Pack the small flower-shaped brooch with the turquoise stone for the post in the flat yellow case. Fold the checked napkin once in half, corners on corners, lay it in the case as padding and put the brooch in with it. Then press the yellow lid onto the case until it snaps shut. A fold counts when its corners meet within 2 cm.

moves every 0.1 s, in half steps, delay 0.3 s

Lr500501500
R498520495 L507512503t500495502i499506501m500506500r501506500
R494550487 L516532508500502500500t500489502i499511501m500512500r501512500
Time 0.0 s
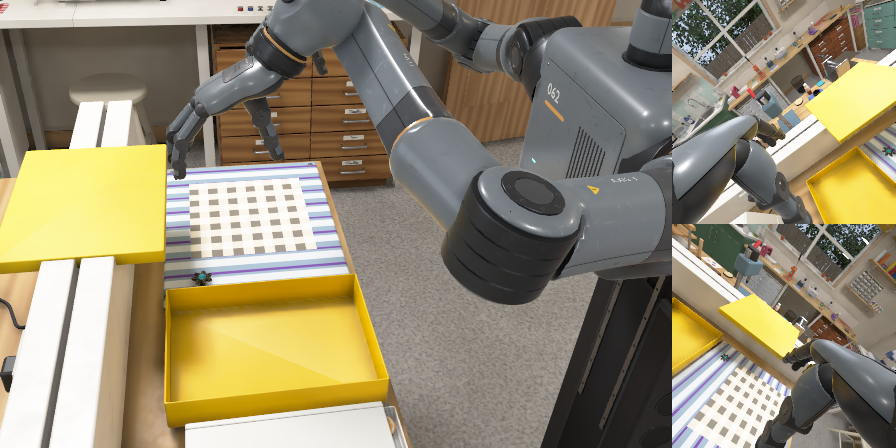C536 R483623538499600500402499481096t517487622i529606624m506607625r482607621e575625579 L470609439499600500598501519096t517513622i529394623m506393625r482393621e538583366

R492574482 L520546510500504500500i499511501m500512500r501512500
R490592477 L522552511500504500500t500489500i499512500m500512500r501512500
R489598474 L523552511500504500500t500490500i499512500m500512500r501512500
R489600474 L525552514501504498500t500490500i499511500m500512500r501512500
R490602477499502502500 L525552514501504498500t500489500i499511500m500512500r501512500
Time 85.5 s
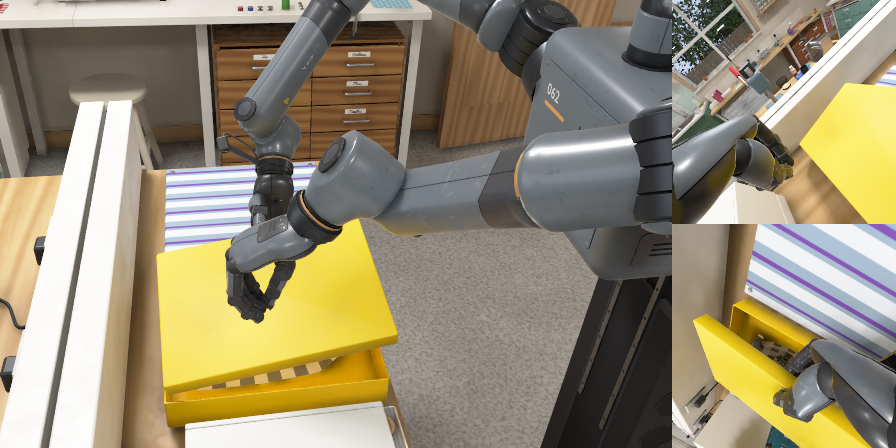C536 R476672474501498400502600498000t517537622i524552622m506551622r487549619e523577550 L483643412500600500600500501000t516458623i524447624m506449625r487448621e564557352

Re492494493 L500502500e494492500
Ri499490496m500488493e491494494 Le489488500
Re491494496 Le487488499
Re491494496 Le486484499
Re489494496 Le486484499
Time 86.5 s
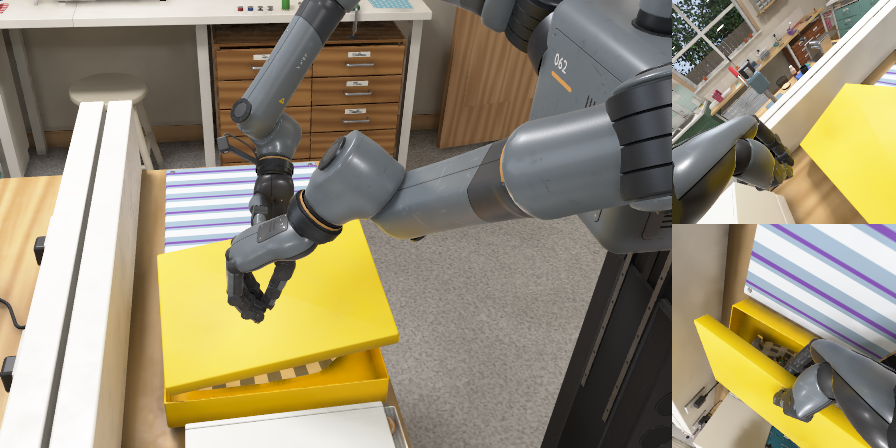C536 R476672474501498400502600498000t517537622i524552623m506551622r487548619e519574547 L483644412500600500600500501000t516458623i524447624m506449625r487448621e558551352

Re495494496 Le490488498
R502498501i499490496m500488492e497494497 Le492492499
L500498500
Re500498500 Le498496499
hold
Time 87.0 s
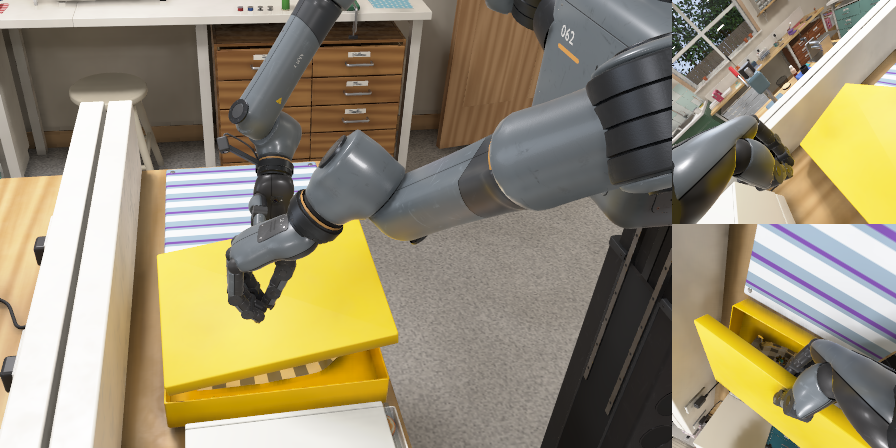C536 R476672474501498400502600498000t517537622i524552623m506551622r487548619e518572545 L483644412500600500600500501000t516458623i524447624m506449625r487448621e555547352

hold
hold
hold
hold
R503504499502500507500
R503508497504500512500i499491496m500487491r500496498
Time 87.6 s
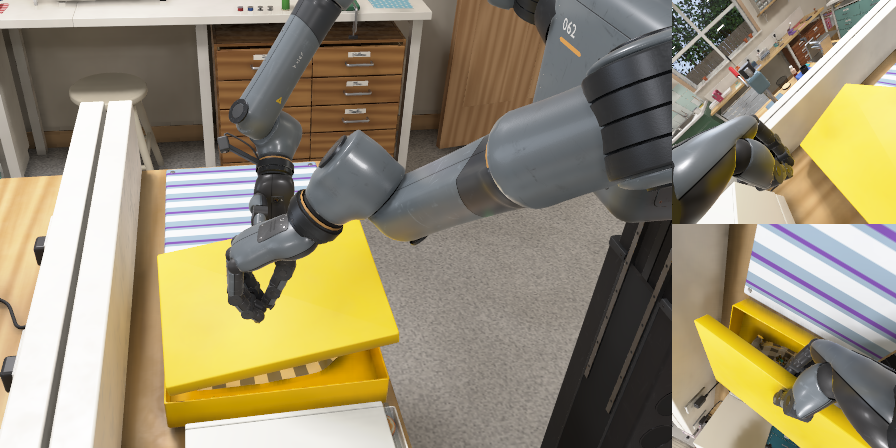C536 R476672474501498400502600498000t517537622i524552623m506551622r487548619e518572545 L483644412500600500600500501000t516458623i524447624m506449625r487448621e555547352

R505510498503502514500e502500501
R505510498502502516500
R506514496503502514500
R503518497504502512500e496510499
R503522499e494512493
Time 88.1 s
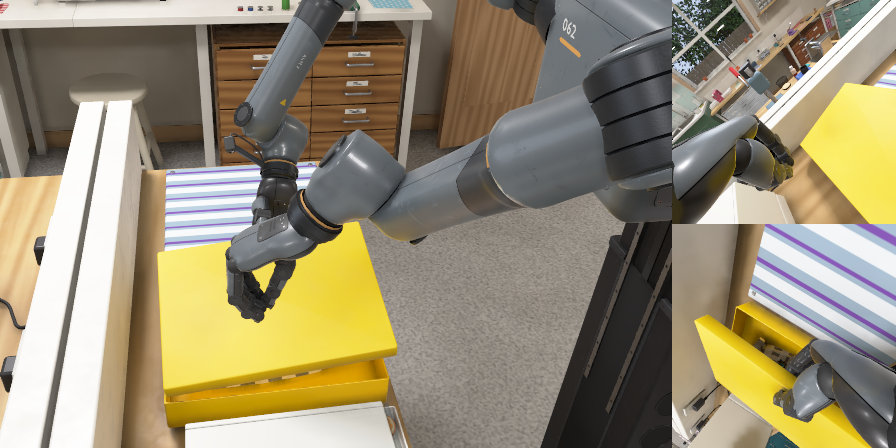C536 R477674474500501400491600501000t517537622i524552622m506551621r487548619e518573546 L483644412500600500600500501000t516458623i524447624m506449625r487448621e555547352

R501524498501500503500e495516491
R500514500499500502500e498514495
R500504500
hold
hold
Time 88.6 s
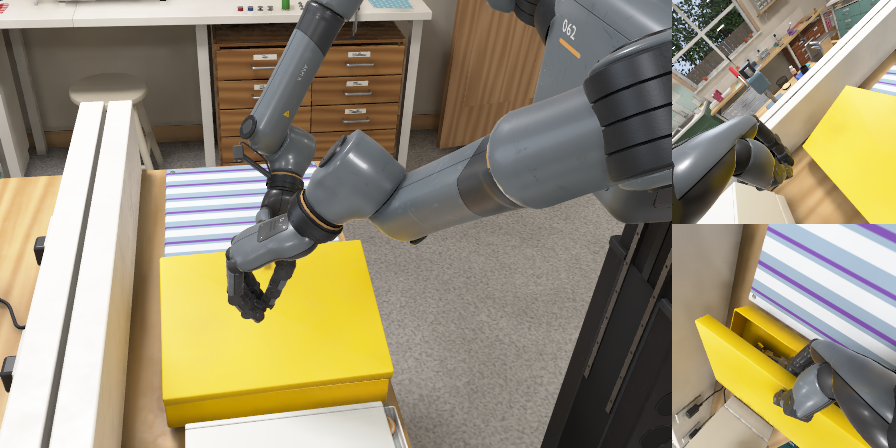C536 R477679473499503400485599503000t517537622i524552622m506551621r487548619e517576545 L483643412500600500600500501000t516458623i524447624m506449625r487448621e555547352

R503504499500502500500
R503508499499502502500
R502512501
R502510501
hold
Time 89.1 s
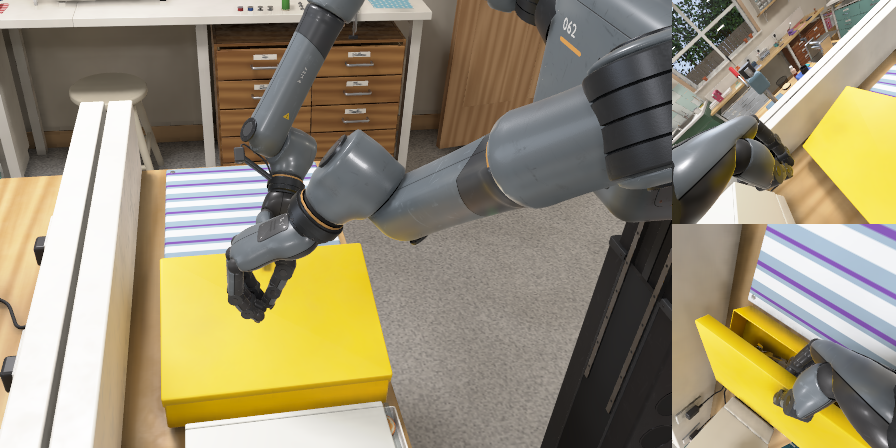C536 R477681473498503400484599503000t517537622i524552622m506551621r487548619e517577545 L483644412500600500600500501000t516458623i524447624m506449625r487448621e555547352

R500500500
hold
Ri499492497m500486491
L501504503
L503528514
L504556527
L505576536
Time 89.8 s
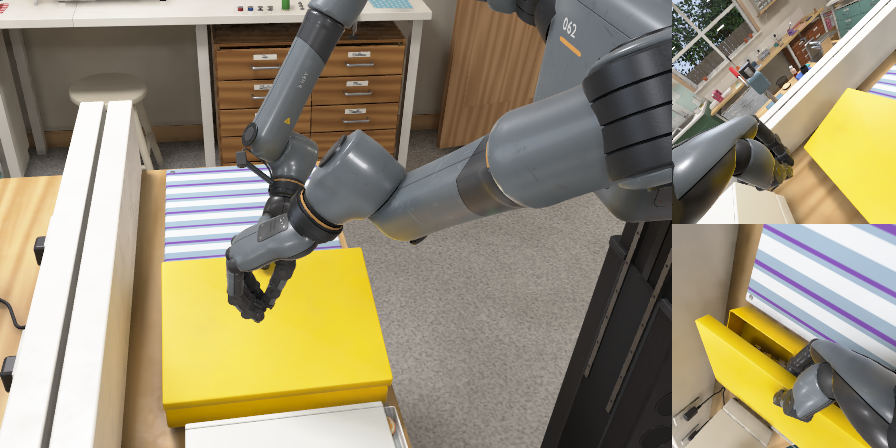C536 R478682473498503400484599503000t517537622i524552623m506551622r487548619e517579545 L483644412500600500600500501000t516458623i524447624m506449625r487448621e554547352

L505588543e455564527
L505592543e454566536
L506590539e461568534
L506586528e473570524
L504582517e483570521
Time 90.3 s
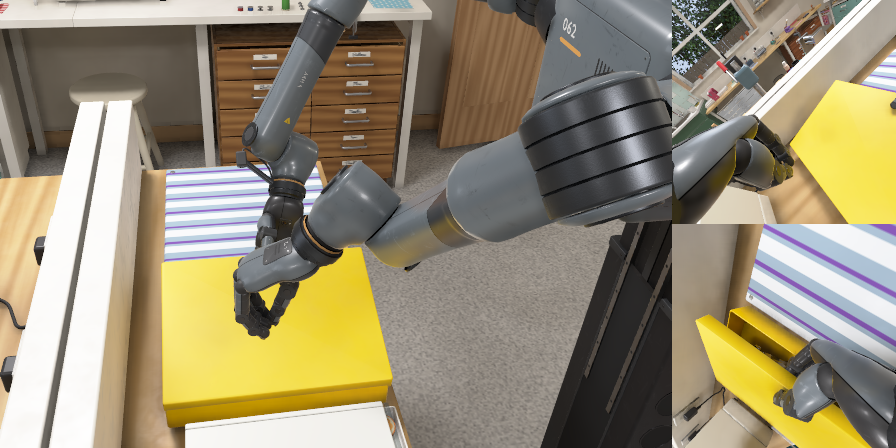C536 R477682473498503400484599503000t517537622i524552623m506551622r487548619e517579545 L484665422501600499600499501000t516458623i524447624m506449625r487448621e543562358

L501568509e489560517
Rt504536480i499491497m500485490 L501554503e496544509
L502530501e498522506
Le499508502
hold
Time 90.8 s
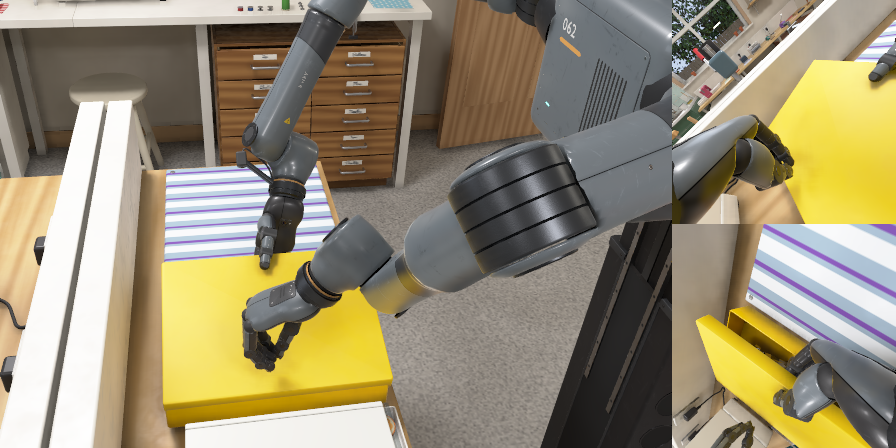C536 R478682473498503400484599503000t517537622i524552623m506551622r487548619e517579545 L485684426501600499600499501000t516458623i524447624m506449625r487448621e538579364

hold
hold
R500500500 L500504500
L500508500
L500510500
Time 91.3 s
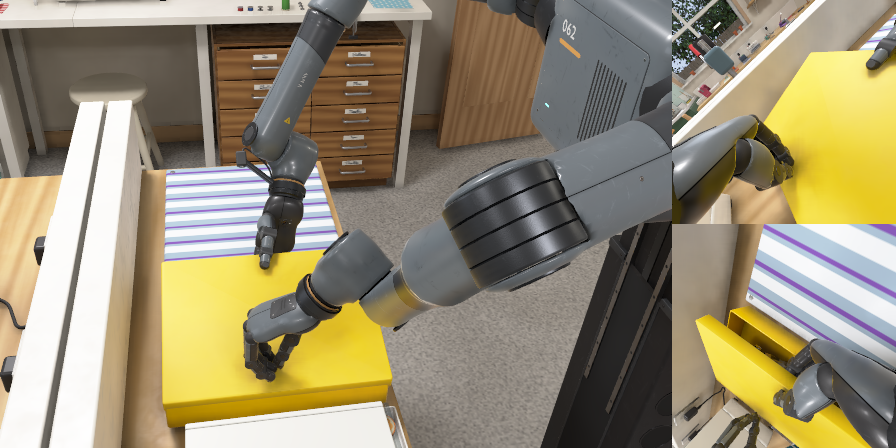C536 R478682473498503400484599503000t517537622i524552623m506551621r487548619e517579545 L485686426500600499600500501000t516458623i524447624m506449625r487448621e538579364

L500510500
L500500500i500502500
L502498501
L502500501
hold
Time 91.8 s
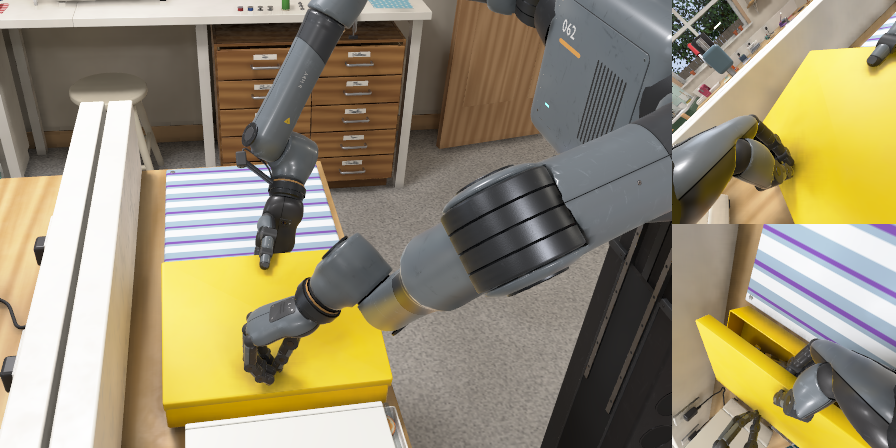C536 R478682473498503400484599503000t517537622i524552623m506551622r487548619e517579545 L484688426500600499600500501000t516458623i524448624m506449625r487448621e538581365

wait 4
L502504501
hold
Ri499491496m500484489r500497499
hold
hold
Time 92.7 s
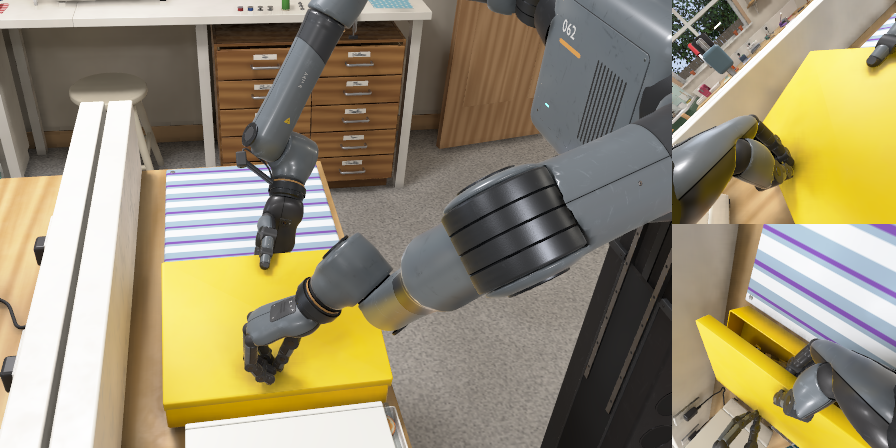C536 R478682473498503400484599503000t517537622i524552623m506551622r487548619e517579545 L485688426500600499600500501000t516458623i524447625m506449625r487448621e538581364

R499498502t503526488i500494497m500489492r500498499
R501496503t501508497i500498499m500497498r500499500 L502504501
R500494504t500499500i500501500m500501500r500501500
R500494504500500500500t500499500i500501500m500501500r500501500 Li500502499
R500494504504500501500t500499499i500502500m500502500r500502500 L501506498
R500494504506500500500t500498500i500502500m500502500r500502500
R500494504508500501500t500494500i501506501m500508501r499506500
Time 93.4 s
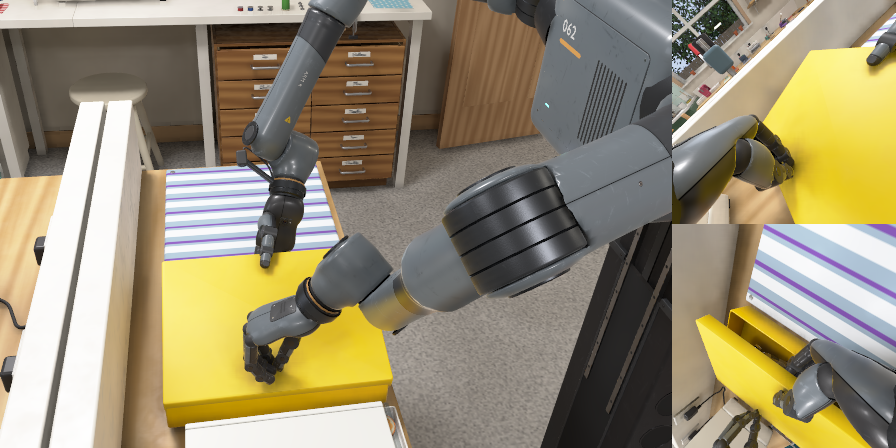C536 R478681473498503400484599503002t517535623i524554623m506553622r487550620e518578545 L485688426500600500600500501000t516458623i524447625m506449625r487448621e538581364

R501494503508500501500t500489501i501514501m500515502r499514500
R501492503508500501500t500485501i502521500m500517502r498519501 L502504501
R501494503508500501500t500483501i503526499m500518502r498520501 L502504501
R502494501507500503500t500482500i503528497m500519501r498521501
R502494501509500504500t500481500i503528496m500520500r499516501 L500504500
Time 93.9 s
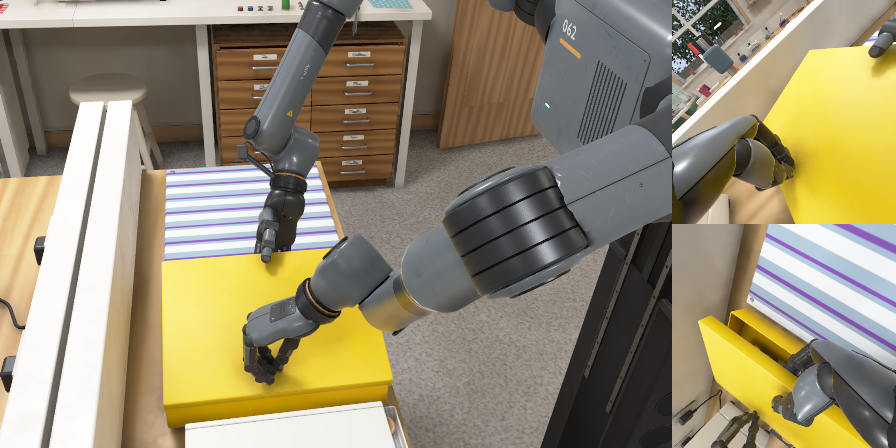C536 R478680474498509400483598509021t517528623i525567624m506564623r486560620e517573544 L485688426500600500600500501000t516458623i524447625m506449625r487448621e538581364

R503492499510500502500t500486500i502521497m500515500r499516500 L500504500
R501492498508500501500
R501494498508500501500i499492503r499508499
R502496501508500501500i498485504 L500504500
R503496499508500501500i498485504
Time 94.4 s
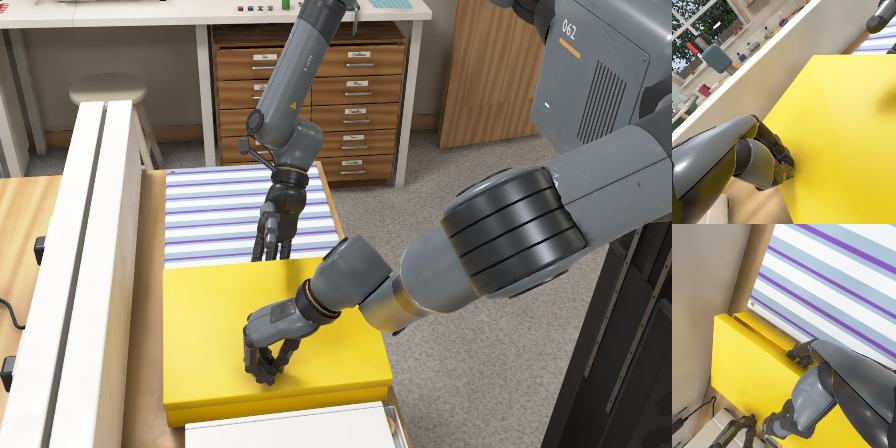C536 R479679474498517402481597517081t517502624i529608621m506592625r484590622e517568543 L485689426500600500600500501000t516458623i524447625m506449625r487448621e538582365

R503494497508498501500i499489502r500499500
R501494496508498501500i499492501
R501494498508500501500i499494501r500499500e494480478 L500504500t500498499i500501500
R501496498508500501500
R501496498508500501500
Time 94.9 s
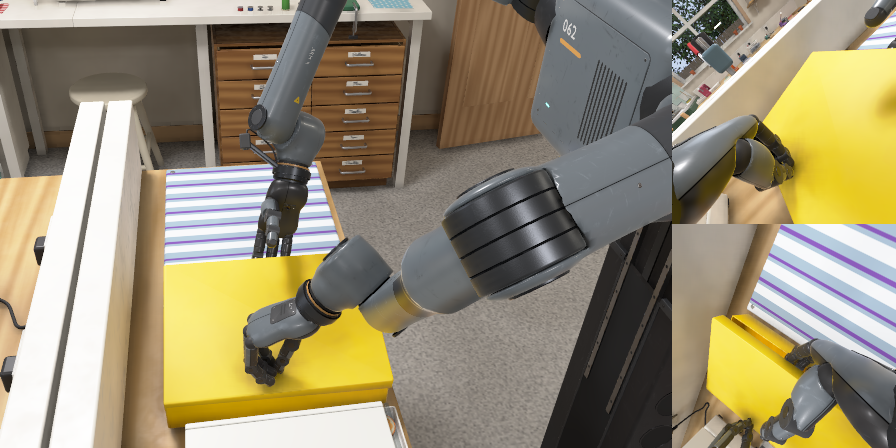C536 R479677474498525403479595525077t517500624i528594625m506593625r483594621e515563539 L485689426500600499600500501000t516458623i524448624m506449625r487448621e538582365

R501496498507500503500
R503498499507500503500i500499500
R500502506
R497508512
R496512516i500500499
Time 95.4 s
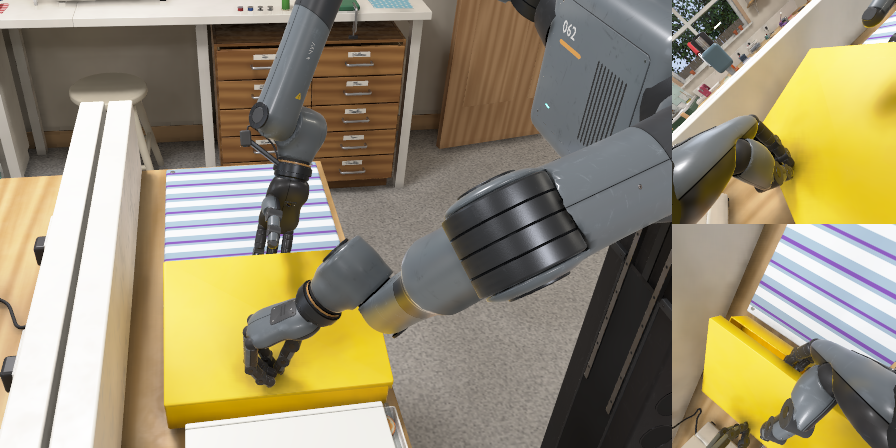C536 R479677474497533406478592532075t517500624i528590625m506593625r483593621e514558535 L485689426500600499600500501000t516459623i524449624m506449625r487448621e539582364

R497512518i500501500 L500504500i500500499
R498510516i500501500 L500506500
R497510514
R497512512i500499500r500501500 Li500500501
R497514512
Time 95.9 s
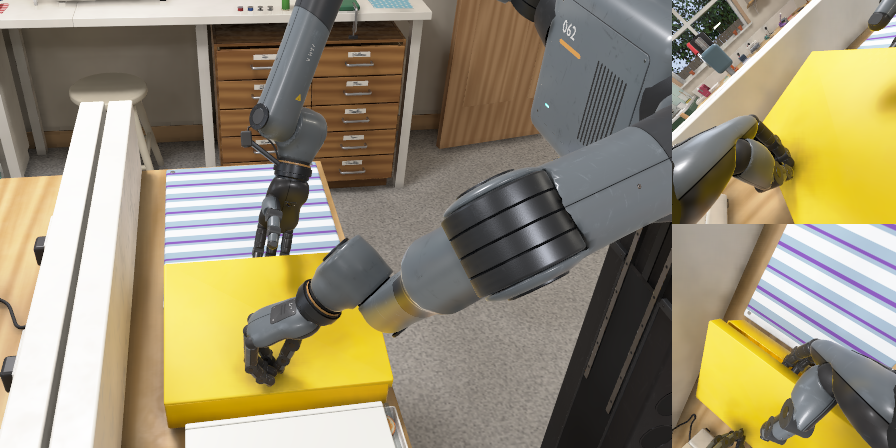C536 R479679477497533406478592533076t517500624i528592625m506593625r483592621e515561536 L485689427500600500600500501000t516459623i524448624m506449625r487448621e538582365

R498514510r500502500 Li500501500
R498514510
R497510514i500501500r500501500
R497506518i500501500 L500502500
R497504525r500499500
